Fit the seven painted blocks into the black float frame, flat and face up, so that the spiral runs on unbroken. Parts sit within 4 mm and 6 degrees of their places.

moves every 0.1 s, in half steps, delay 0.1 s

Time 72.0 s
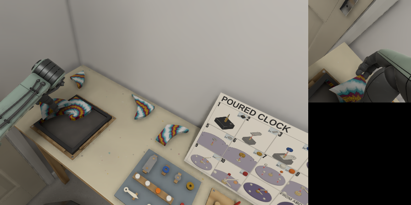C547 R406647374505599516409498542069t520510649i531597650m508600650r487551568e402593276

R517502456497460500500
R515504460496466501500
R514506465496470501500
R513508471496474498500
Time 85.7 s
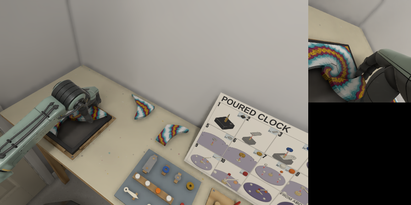C547 R450652375516599504488498599060t519516648i531594650m508597650r486552568e400612274

R498500501500504500500
Rt500505500m501496499
Rt500502500m500499500
Rt500499500i500501500m500501500
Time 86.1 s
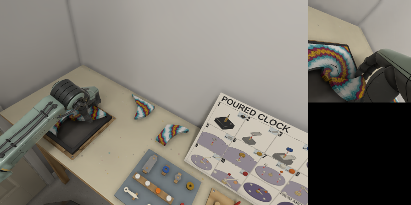C547 R450652375516599504490498599061t519516649i531594650m508597650r486552568e400612274

hold
Rt500499500i500502500m500501500
Rt500499500m500501500
Rt500497500i500504500m500503500
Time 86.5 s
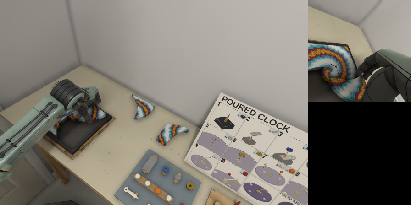C547 R450652375516599504490498599064t519514649i531595650m508599650r486552568e400612274

Rt500495500i500508500m500506500r500499503
Rm500504500r500498507
Rm500501500r500497508
Rr500499506
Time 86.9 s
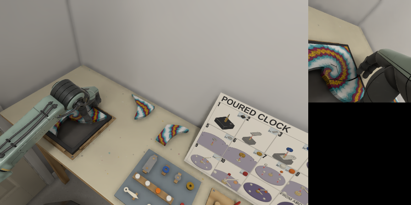C547 R450652375516599504490498599074t519510649i531603650m508604650r487550573e400612274

Rr500499504
Rr500500503
hold
hold
R502484499500502500500t500504500i500496500m501496500
